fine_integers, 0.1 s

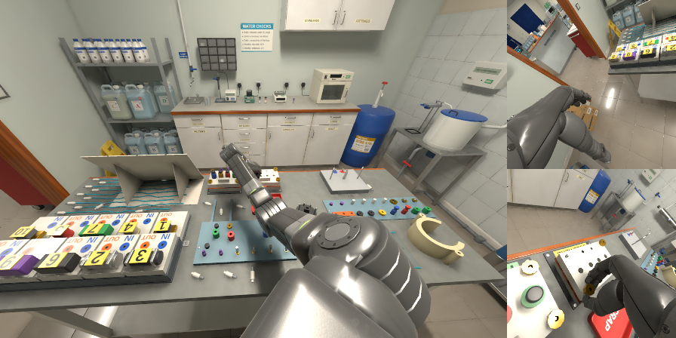R 489 -540 75, 0 0 -100, -27 -96 0, 19, tips 13 30 124, 24 65 125, 6 63 125, -10 41 57, -22 41 52. L 260 524 485, 0 0 -100, -100 0 0, 96, tips 15 12 123, 21 -106 124, 4 -106 125, -13 -107 122, -28 -104 102. Base. Head -48 38. Camera 48 -62 640, 53 -59 -61, -75 -67 0
48885,-53973,7451,31116,-4284,-11,1937,1317,2962,12423,2372,6484,12540,583,6313,12483,-971,4090,5698,-2216,4068,5174,26038,52405,48515,22195,-22163,-18,9600,1506,1200,12308,2108,-10566,12423,400,-10619,12530,-1253,-10691,12154,-2813,-10437,10222,0,0,0,-8407,6554

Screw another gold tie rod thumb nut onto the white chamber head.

48919,-54081,7430,31247,3183,-15,2270,1329,2828,12427,2377,6589,12549,681,6519,12472,-981,4094,5703,-2191,4065,5180,26056,52307,48550,22202,-22173,-27,9600,1506,1200,12308,2108,-10565,12424,400,-10618,12530,-1253,-10691,12154,-2813,-10437,10222,-4,-2,-2,-8404,6553
